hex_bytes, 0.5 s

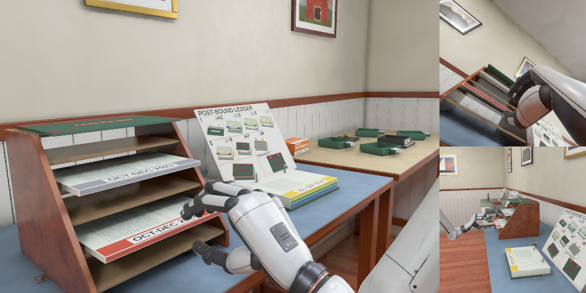R -44 241 558, -70 24 67, -17 -97 16, 38, tips 21 31 176, 31 91 178, 5 89 176, -19 88 171, -41 94 156. Base. Camera 351, 0 18 98, 100 2 0

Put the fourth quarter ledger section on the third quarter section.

800800800800800800D698008008007EB7507D680B74B7C781375A7D88167837F2800800800
